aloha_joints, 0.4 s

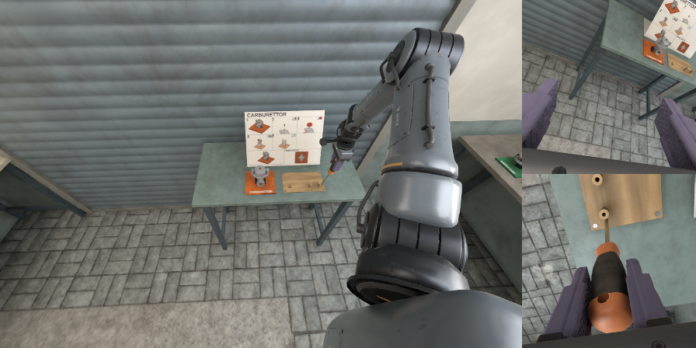R joints -14 117 -70 90 -5 26 -110, 126 -744 181, 0 -1 -100, 45 -89 1, 34. L joints 75 65 -53 97 -66 33 -100, 546 244 499, 24 -82 -53, -85 -44 30, 94. Torso joints 616. Base. Head -65 52. Camera 191 -68 863, 26 -56 -79, -91 -42 0
[1.301, 1.137, -0.932, 1.686, -1.145, 0.582, -1.741, 1.00, -0.236, 2.040, -1.223, 1.574, -0.084, 0.446, -1.925, 0.36, 0.616, 0.000, 0.000, 0.000, -1.140, 0.908]

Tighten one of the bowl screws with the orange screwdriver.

[1.301, 1.137, -0.932, 1.686, -1.145, 0.582, -1.741, 1.00, -0.248, 2.050, -1.159, 1.596, -0.127, 0.438, -1.909, 0.33, 0.616, 0.000, 0.000, 0.000, -1.138, 0.908]
